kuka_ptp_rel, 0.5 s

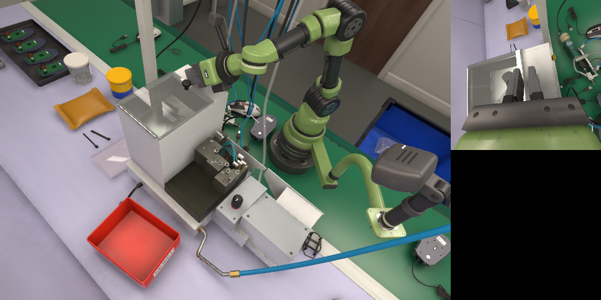R joints -21 12 102 -74 58 -90, 367 17 339, 63 -45 -63, -70 -69 -21, 13. Camera 385 543 768, -15 -57 -81, -99 7 13

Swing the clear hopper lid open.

PTP_REL {A1 2.81, A2 -6.09, A3 2.87, A4 0.91, A5 -14.06, A6 17.50}
GRIP(13.7)
